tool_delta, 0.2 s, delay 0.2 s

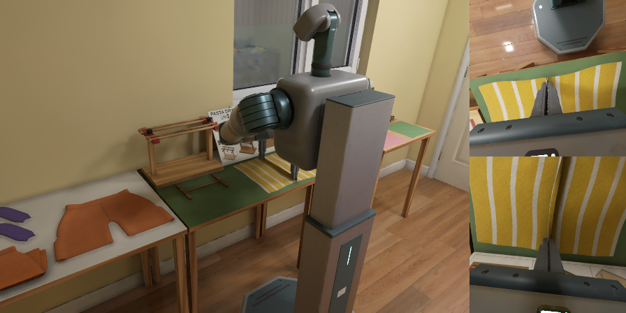R 165 823 1695, 0 100 0, -84 1 -54, 2. L 310 823 1469, 0 100 0, -84 0 -54, 3. Base. Camera 1622, 1 44 90, 100 -2 0

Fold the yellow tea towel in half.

R505480411510498499499 L505478411510500499497 B500500500
